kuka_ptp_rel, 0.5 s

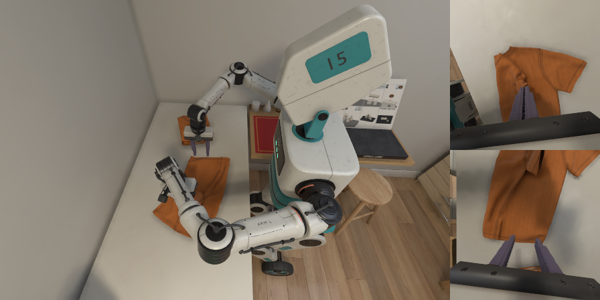R joints 103 34 -105 97 -80 81 -31, 471 -145 862, -1 0 -100, 100 4 -1, 54. L joints 98 25 -103 81 108 -88 -42, 475 121 853, -20 -1 -98, 98 -10 -20, 2. Torso joints 288. Base. Camera 309 506 1675, 4 -64 -77, -100 -8 1

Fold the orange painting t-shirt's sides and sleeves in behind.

R: PTP_REL {A1 0.03, A2 -0.01, A3 0.00, A4 0.05, A5 -0.01, A6 0.00, A7 0.06}
L: PTP_REL {A1 0.60, A2 1.08, A3 0.52, A4 1.43, A5 0.56, A6 -0.42, A7 1.00}
L: GRIP(0.0)
